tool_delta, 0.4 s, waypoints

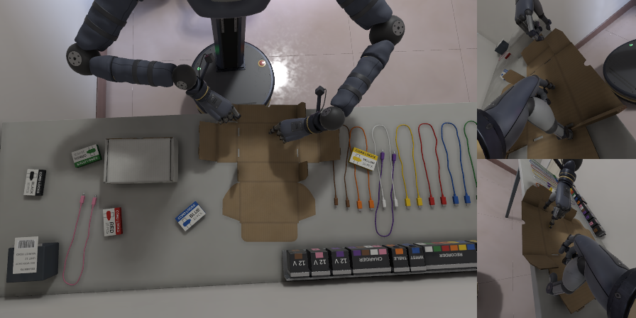R -36 921 297, 12 99 -7, 84 -14 -52, 30, tips 16 16 107, 16 78 108, 6 43 75, -10 40 66, -21 39 59. L 188 965 242, -1 100 0, 100 1 6, 70, tips 15 12 122, 15 -103 125, 7 -43 74, -10 -40 66, -21 -39 59. Base. Camera 1778, 1 99 14, 100 -1 0

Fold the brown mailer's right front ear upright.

R516530519501498516499t500500500i500500500m500500500r500500500l500500500 L501504510498501500484t499495501i501512503r500500500l501501499 B500500500
